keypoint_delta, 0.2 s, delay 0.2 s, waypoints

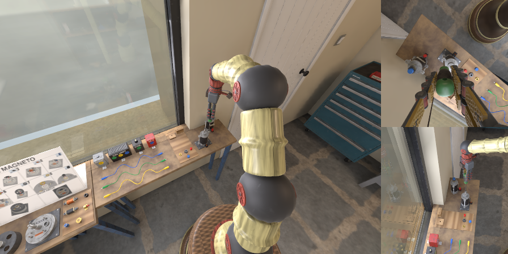R 131 652 658, 0 100 0, -37 0 -93, 31. Camera 952, 0 76 65, 100 0 0

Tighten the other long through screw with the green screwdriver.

R501500501469499487533499510
